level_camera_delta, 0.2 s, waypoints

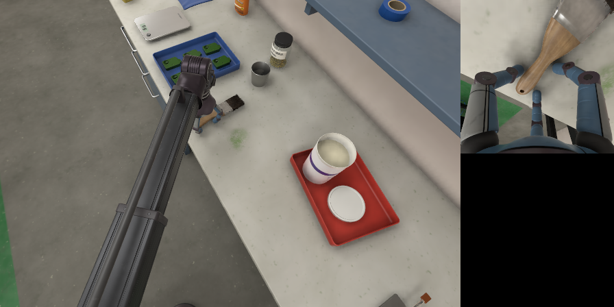R -78 712 473, 0 100 0, 64 0 -77, 56, tips 0 -33 147, 33 18 147, -32 18 147. Camera 1607, 2 90 44, 100 -2 0

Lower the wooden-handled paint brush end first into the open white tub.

R500501501501500500482t500505500i494498500m505498500
